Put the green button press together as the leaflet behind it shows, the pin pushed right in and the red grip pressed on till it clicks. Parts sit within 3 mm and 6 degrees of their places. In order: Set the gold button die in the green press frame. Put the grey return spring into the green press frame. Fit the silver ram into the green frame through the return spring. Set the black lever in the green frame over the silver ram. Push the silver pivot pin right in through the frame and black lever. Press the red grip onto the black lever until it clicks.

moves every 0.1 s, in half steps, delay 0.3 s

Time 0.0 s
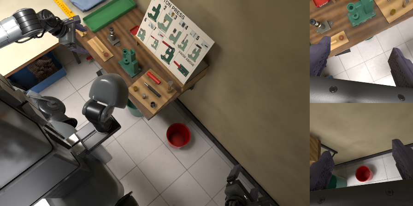C569 R590730265552559562560526425094e540723159 L427730411546586522508521403094e337671346

hold
R500494500 L500496500
R500482500e500484500 L500482500e500482500
R500468500e499466499 L500468500e500464500
R500456500e500456500 L500456500e500456500
R500448500e504452501 L500448500e501456499
R500452500e504456501 L500452500e501458499
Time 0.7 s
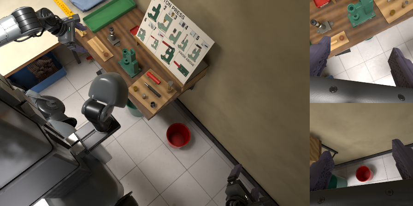C569 R590725265552559562560526425094e540719159 L427726411546586522508521403094e337667346

R500460500e500460500 L500460500e500462500
R500462500e500462500 L500462500e500462500
R500464500e500464500 L500464500e500462500
R500464500e499462499 L500464500e500462500
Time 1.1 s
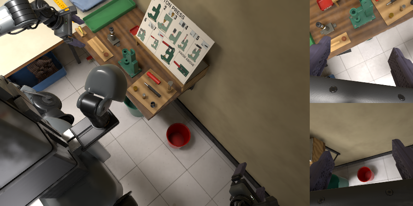C569 R590716265552559562560526425094e541711159 L427716411546586522508521403094e337660345

R500470500e497466497 L500468500e499464501
R500482500e494476497 L500480500e499472504
hold
hold
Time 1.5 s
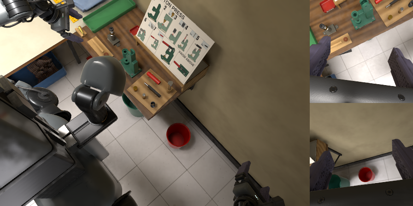C569 R590708265552559562560526425094e541702159 L427708411546586522508521403094e337651345

hold
hold
hold
B501504504
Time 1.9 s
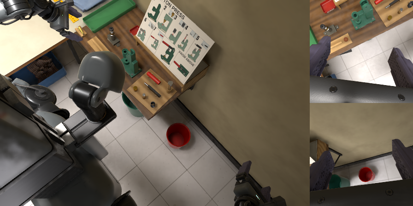C569 R590707265552559562560526425094e540699159 L427707411546586522508521403094e337648346

L500500500 B505514516
B511528532
B515540547
B517549556
B518552559
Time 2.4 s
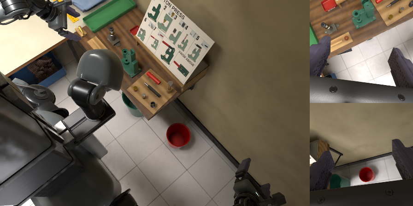C569 R589706270551559563562526426094e541699164 L423707412545586523510521403094e334648346

B517549556
B515542548
B511530536
B506516519
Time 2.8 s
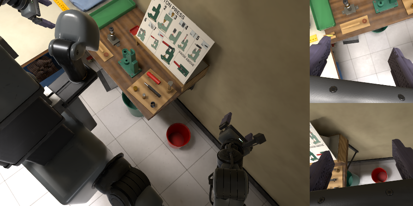C569 R575706320538559571574526439094e549699211 L386706430540586531528521406094e309648348

hold
hold
hold
hold
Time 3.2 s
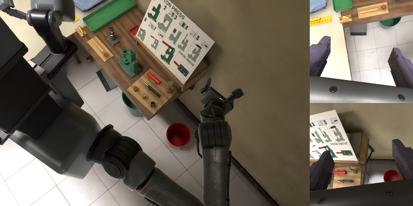C569 R565707344532559574580526445094e549699228 L366706436537586535537521409094e300648347

hold
hold
L511514492493506501460
L526530480484512504460
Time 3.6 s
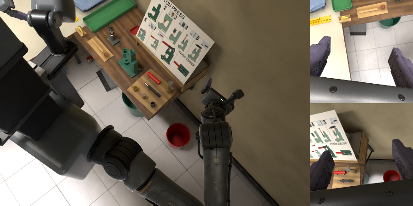C569 R565706343532559574580526445094e549699227 L367707435537586535536521409094e300648347

L541550468477520505460
L554566458469526505500
L566580456469526502467
L574588458472522497500
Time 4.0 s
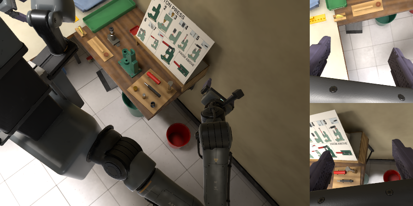C569 R565706343532559574580526445094e549699227 L371711432537589525530514406087e301647354

L581590466480514491500
L584590474487506484500
L587592480493498479500
L586592485497494477500
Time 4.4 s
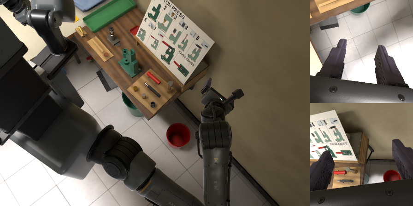C569 R565706343532559574580526445094e549699227 L386730423539592498512492401047e304655375

L586590488499492476500
L586590488500492475500
L588590487500492475500
L586588485502492476500
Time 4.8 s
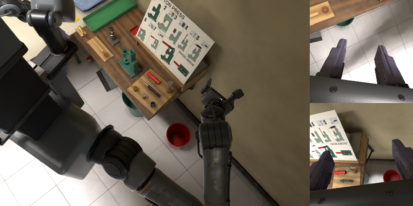C569 R565706343532559574580526445094e549699227 L406750419553584494512486402047e306675388

L587586480505490473500
L585584476510488470500
L582582467515484469500
L584578460517482466500
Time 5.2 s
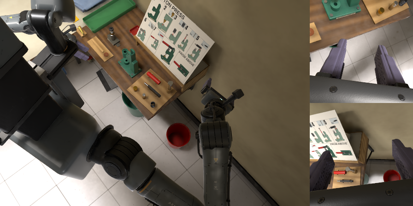C569 R565706343532559574580526445094e549699227 L425770415569573497514483402047e310700394

L583574456522480465500
L580574453523480463500
L578574451523480463500
L578570451524480465500
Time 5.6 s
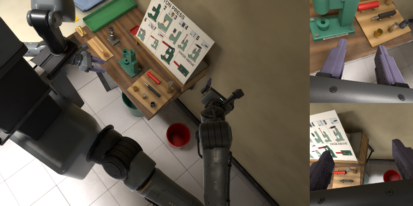C569 R565706343532559574580526445094e549699227 L442786408582556510520487403047e314721390

L571564456522480468500
L560556461520484472500
L544540471516488479500
L527524482510492487500
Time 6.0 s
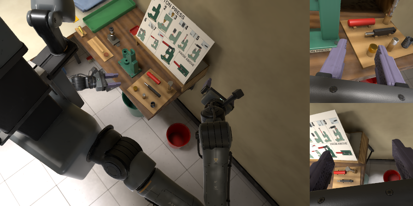C569 R565706343532559574580526445094e549699227 L460802398591529530532496406047e328751371

L511512492
hold
L499500501500500500500
L501500501
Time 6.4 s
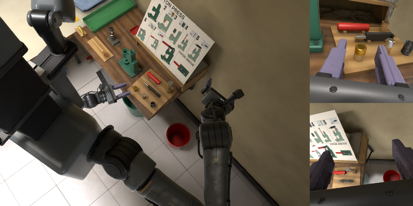C569 R566706343532559574580526445094e549699227 L471811390591509541541500409047e343764357

hold
hold
hold
L513510507
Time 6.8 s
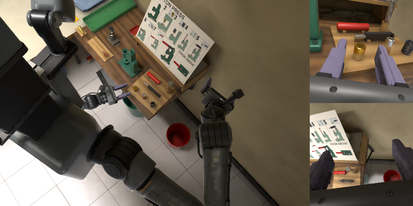C569 R565706343532559574580526445094e549699227 L471812390591509541542500409047e344764357

L527518513
L535516516
L535512516
L531508515
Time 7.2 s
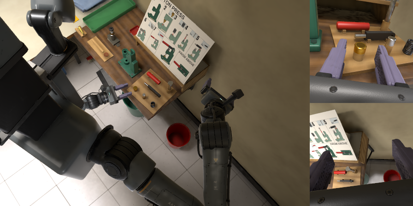C569 R565706343532559574580526445094e549699227 L473813391591509541541500409047e345765357

L527504510500500500460
L515502507500500500460
L504500501500500500460
L499500501500500500460
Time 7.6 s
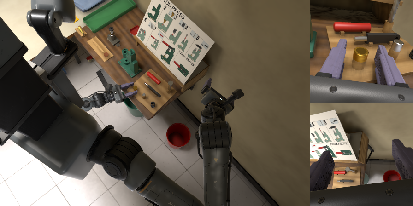C569 R565706343532559574580526445094e549699227 L480815395591508541541500409047e353767358

L499500501500500500473
L500500500
L500498500
L500482500
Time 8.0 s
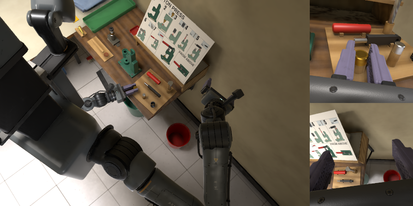C569 R565706343532559574580526445094e549699227 L481815395591508541541500409023e355768358

L499466501
L496460504
L490464510500498500500
L478478527500494500500
L464492543499492499500
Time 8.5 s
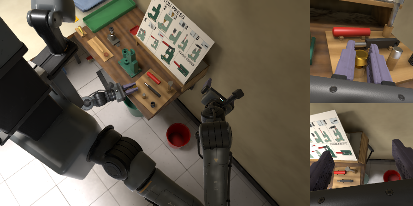C569 R565706343532559574580526445094e549699227 L481812395591509541541500409023e353767359

L447498563499488499500
L434500578500484500500
L427502588500480500500
L425502590501480499500
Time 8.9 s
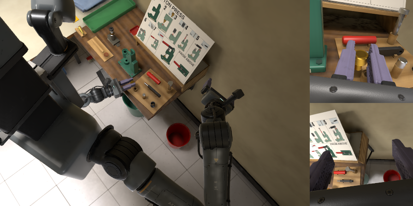C569 R565706343532559574580526445094e549699227 L475807403589509546546499411023e346764361

L437502578500484500500
L454500567500488500500e489494503
L482502554501492501500e506502503
L508504537500494500500e520506509
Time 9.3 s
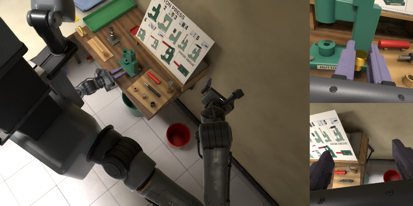C569 R565706343532559574580526445094e549699227 L461807420582508556557500418023e341762363

L525502529
L528502523
L517500514
hold
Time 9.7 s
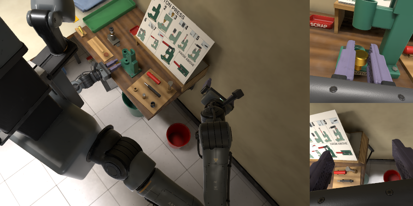C569 R565706343532559574580526445094e549699227 L456807432578508562562500422023e342761365

L499500499
hold
hold
hold
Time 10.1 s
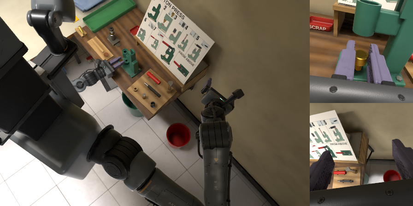C569 R565706343532559574580526445094e549699227 L460808435578509562562500422023e345762367

L510500510
L521500519
L528498523
L528498523501502501500
L518504516
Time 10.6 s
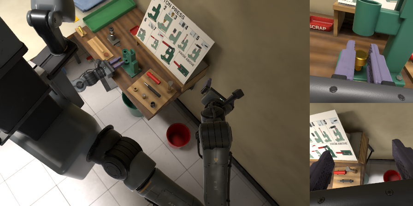C569 R565706343532559574580526445094e549699227 L460808436578509562562500422023e346763367

L510506510500500500500
L506510503
L501514501
L500520500
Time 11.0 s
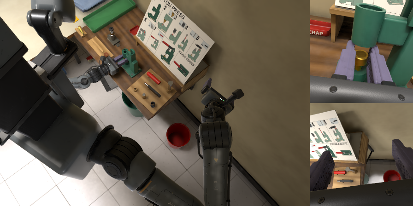C569 R565706343532559574580526445094e549699227 L466808441578509562562501421023e352764370

L500520500
L500512500
hold
hold
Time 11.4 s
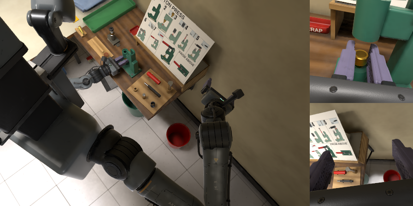C569 R565706343532559574580526445094e549699227 L466812441578509562562500421023e355764369

L499500499500500500517
hold
L500500500
hold
hold
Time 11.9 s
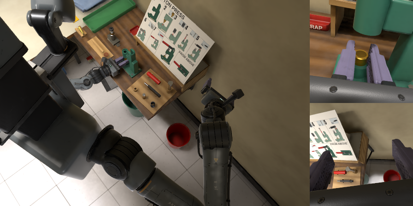C569 R565706343532559574580526445094e549699227 L466813441578508562562500421023e355765369

hold
L497500497
L480500486
L462498470500500500510
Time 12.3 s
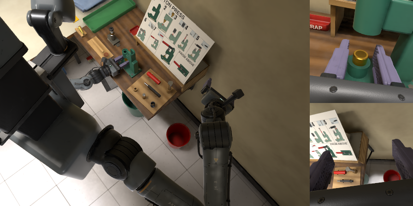C569 R565706343532559574580526445094e549699227 L466813441578508562562500421040e355765369

L452496454500502503500
L458496446499504507500
L482492445497510511500
L513488442496516518500
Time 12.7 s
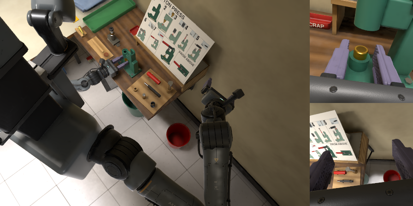C569 R565706343532559574580526445094e549699227 L462812438578508562562500421040e351764368

L539484431493524530500
L555482416490532538500
L561482405488536542500
L563480399487538547500e521490544
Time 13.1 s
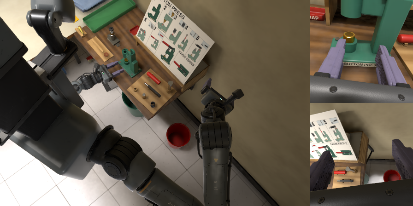C569 R565706343532559574580526445094e549699227 L459810423582521553554505416050e338758369

L568480398487538547500
L570484398487538547500
L576494400487538547500
L583502408488536545500e652522527
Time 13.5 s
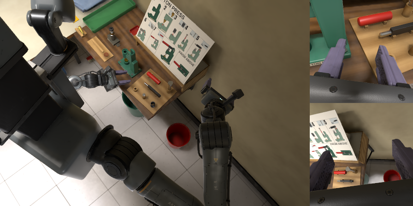C569 R565706343532559574580526445094e549699227 L473806401581552527526510404050e343756379

L583508419490530538500e663518509
L577512433491526531500e654506498
L556512451493518524500
L537508469496510516500
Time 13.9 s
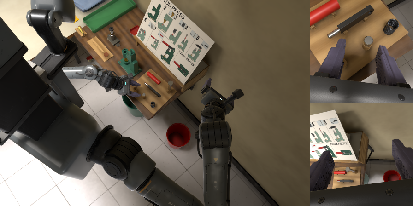C569 R565706343532559574580526445094e549699227 L490805380563578502496506400050e372760385

L516506485497506508500
hold
hold
hold
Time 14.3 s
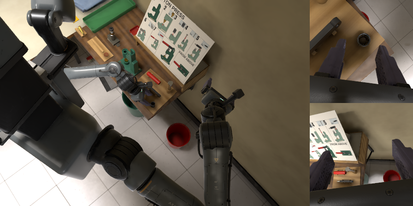C569 R566706343532559574580526445094e549699227 L500807371550586493484501401050e389759384

hold
hold
L501500501
L503500500
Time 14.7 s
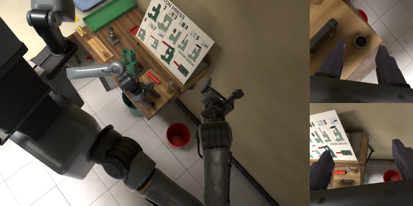C569 R565706343532559574580526445094e549699227 L501808371549587491483500401050e391759383

hold
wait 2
L507518499
L514534497
L516538496
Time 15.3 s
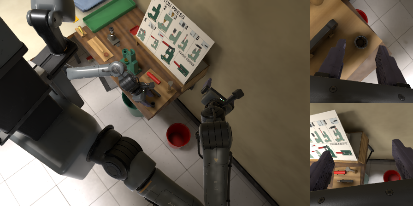C569 R565706343532559574580526445094e549699227 L501808371549587491483500401050e391759383

L517536497
L516534496
L514528497501500499471
L507516499
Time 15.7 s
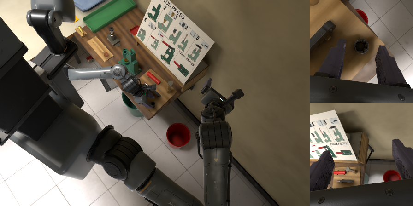C569 R565706343532559574580526445094e549699227 L504813370549587491483500401050e393759383

hold
hold
hold
hold
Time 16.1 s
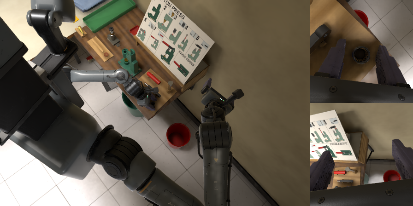C569 R565706343532559574580526445094e549699227 L506819370550586492483500401050e395759382

L500496500
L500476500
L499456501e501502499
L491446511500498500500
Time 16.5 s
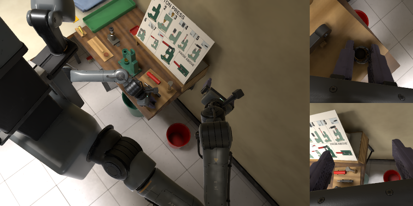C569 R565706343532559574580526445094e549699227 L506819370550587492483500401025e394759382

L477446522499494501500
L457450542499492501500
L441456557500488500500
L430456568500486500500e446496522
